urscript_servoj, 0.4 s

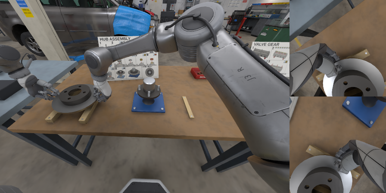R joints 116 13 -101 72 -52 56 -17, 526 289 56, 5 78 -62, -4 -62 -79, 3, tips 19 49 129, 26 69 137, 7 67 137, -11 46 61. L joints 95 102 -97 105 120 -76 110, 525 490 57, 5 -79 -61, 5 -61 79, 4, tips 18 -46 131, 25 -67 136, 7 -66 137, -11 -46 61. Torso joints 527. Base. Camera 144 10 412, 74 2 -67, 3 -100 1
servoj([2.0247, 0.2209, -1.7586, 1.2484, -0.9035, 0.9756, -0.2897]) # right
rq_move(247) # right
set_thumb([0.019, 0.049, 0.129]) # right
set_index([0.026, 0.069, 0.137]) # right
set_middle([0.007, 0.067, 0.137]) # right
set_ring([-0.011, 0.046, 0.061]) # right
servoj([1.6535, 1.7839, -1.6988, 1.8364, 2.1023, -1.3272, 1.9225]) # left
rq_move(246) # left
set_thumb([0.018, -0.046, 0.131]) # left
set_index([0.025, -0.067, 0.136]) # left
set_middle([0.007, -0.066, 0.137]) # left
set_ring([-0.011, -0.046, 0.061]) # left
set_torso([0.527])
set_base([0.000, 0.000, 0.0000])

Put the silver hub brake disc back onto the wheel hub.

servoj([2.1323, 0.3132, -1.7002, 1.2374, -0.8136, 1.1107, -0.3293]) # right
rq_move(255) # right
set_thumb([0.024, 0.088, 0.100]) # right
set_index([0.020, 0.032, 0.119]) # right
set_middle([0.005, 0.033, 0.116]) # right
servoj([1.7932, 1.7805, -1.5851, 1.8207, 2.1543, -1.5389, 2.0345]) # left
rq_move(255) # left
set_thumb([0.025, -0.089, 0.100]) # left
set_index([0.020, -0.034, 0.120]) # left
set_middle([0.005, -0.035, 0.117]) # left
set_ring([-0.011, -0.047, 0.060]) # left
set_torso([0.529])
